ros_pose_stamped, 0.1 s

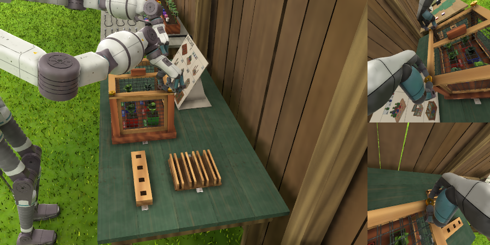R 786 -184 244, -1 1 -100, 76 -65 -1, 9, tips 21 36 133, 27 76 134, 9 56 78. L 793 170 247, 0 0 -100, -33 94 0, 9, tips 27 -36 132, 26 -76 135, 9 -55 79. Base. Camera 575 -1374 939, 18 80 -58, 98 -20 3
right_pose: {position: {x: 0.7862, y: -0.1839, z: 0.2442}, orientation: {x: -0.907, y: -0.421, z: 0.002, w: 0.005}}
right_gripper: {position: 0.0093}
right_thumb: {thumb_x: 0.0210, thumb_y: 0.0363, thumb_z: 0.1327}
right_index: {index_x: 0.0266, index_y: 0.0758, index_z: 0.1344}
right_middle: {middle_x: 0.0088, middle_y: 0.0562, middle_z: 0.0782}
left_pose: {position: {x: 0.7932, y: 0.1700, z: 0.2474}, orientation: {x: -0.169, y: 0.986, z: -0.002, w: 0.002}}
left_gripper: {position: 0.0091}
left_thumb: {thumb_x: 0.0266, thumb_y: -0.0361, thumb_z: 0.1325}
left_index: {index_x: 0.0265, index_y: -0.0762, index_z: 0.1347}
left_middle: {middle_x: 0.0090, middle_y: -0.0550, middle_z: 0.0793}
base: {forward: 0.0000, left: 0.0000, turn_left: 0.000}

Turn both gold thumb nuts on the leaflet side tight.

right_pose: {position: {x: 0.7847, y: -0.1857, z: 0.2433}, orientation: {x: -0.937, y: -0.348, z: 0.006, w: 0.005}}
right_gripper: {position: 0.0000}
right_thumb: {thumb_x: 0.0266, thumb_y: 0.0492, thumb_z: 0.1268}
right_index: {index_x: 0.0288, index_y: 0.0623, index_z: 0.1282}
right_middle: {middle_x: 0.0088, middle_y: 0.0562, middle_z: 0.0781}
left_pose: {position: {x: 0.7931, y: 0.1678, z: 0.2464}, orientation: {x: -0.091, y: 0.996, z: -0.002, w: 0.002}}
left_gripper: {position: 0.0000}
left_thumb: {thumb_x: 0.0249, thumb_y: -0.0474, thumb_z: 0.1277}
left_index: {index_x: 0.0289, index_y: -0.0632, index_z: 0.1277}
left_middle: {middle_x: 0.0090, middle_y: -0.0551, middle_z: 0.0792}
